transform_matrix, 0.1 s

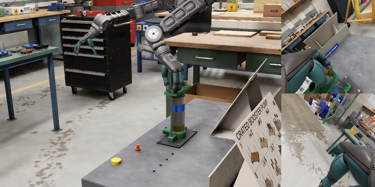R 613 -173 207, 0 0 -100, 100 0 0, 96, tips 15 -12 123, 21 106 124, 4 106 125, -13 107 122. L 181 715 234, 0 0 -100, 67 -75 0, 17, tips 14 -30 124, 25 -62 125, 6 -62 125, -11 -43 56. Base. Camera 337 2137 663, -2 -95 -30, -100 3 -2
right matrix: -0.001 1.000 0.000 0.613 1.000 0.001 0.001 -0.173 0.001 0.000 -1.000 0.207; gripper: 0.096; thumb: 0.015 -0.012 0.123; index: 0.021 0.106 0.124; middle: 0.004 0.106 0.125; ring: -0.013 0.107 0.122
left matrix: 0.745 0.667 -0.004 0.181 0.667 -0.745 0.002 0.715 -0.002 -0.004 -1.000 0.234; gripper: 0.017; thumb: 0.014 -0.030 0.124; index: 0.025 -0.062 0.125; middle: 0.006 -0.062 0.125; ring: -0.011 -0.043 0.056
base: 0.000 0.000 0.000

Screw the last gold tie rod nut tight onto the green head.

right matrix: -0.001 1.000 -0.001 0.612 1.000 0.001 0.000 -0.174 0.000 -0.001 -1.000 0.207
left matrix: 0.911 0.412 0.005 0.180 0.412 -0.911 0.003 0.714 0.006 -0.001 -1.000 0.232; gripper: 0.000; thumb: 0.011 -0.058 0.114; index: 0.022 -0.050 0.121; middle: 0.006 -0.051 0.120; ring: -0.010 -0.043 0.056
